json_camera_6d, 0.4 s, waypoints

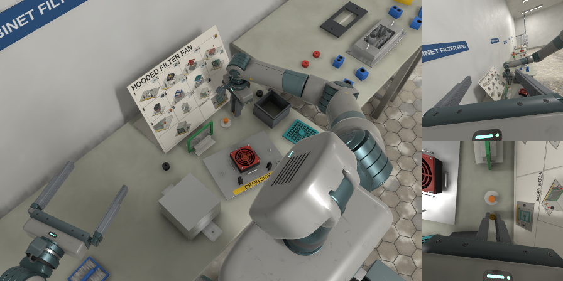R 96 -115 1530, 1 52 85, -53 -72 44, 17. L -260 89 882, 38 -75 54, 92 38 -13, 128. Camera 1273, -1 -53 -85
{"right": {"position": [0.096, -0.115, 1.530], "rotation": [-0.847, 0.457, -0.272, -0.532, -0.721, 0.444], "gripper": 0.017}, "left": {"position": [-0.260, 0.089, 0.882], "rotation": [0.107, -0.549, -0.829, 0.917, 0.376, -0.131], "gripper": 0.128}}

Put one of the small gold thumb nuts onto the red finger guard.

{"right": {"position": [0.103, -0.004, 1.400], "rotation": [-0.775, 0.541, -0.328, -0.632, -0.658, 0.409], "gripper": 0.000}, "left": {"position": [-0.260, 0.089, 0.882], "rotation": [0.107, -0.549, -0.829, 0.918, 0.375, -0.130], "gripper": 0.128}}
